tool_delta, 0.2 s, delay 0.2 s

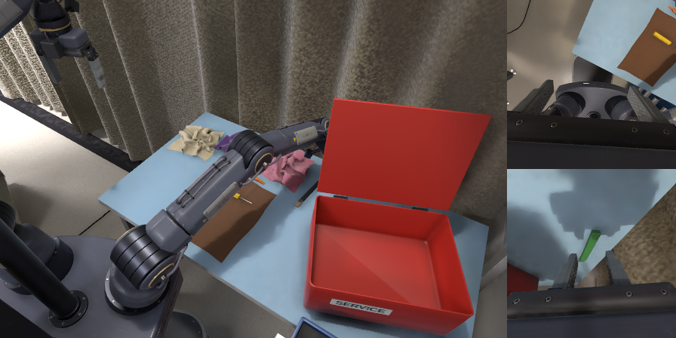R 339 811 766, 61 79 -9, 18 -3 98, 41. L -432 418 713, 0 100 0, 98 0 -18, 110. Base. Camera 868, 0 72 70, 100 0 0

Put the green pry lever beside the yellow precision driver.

R498499504500500500500 L500500500 B500500500
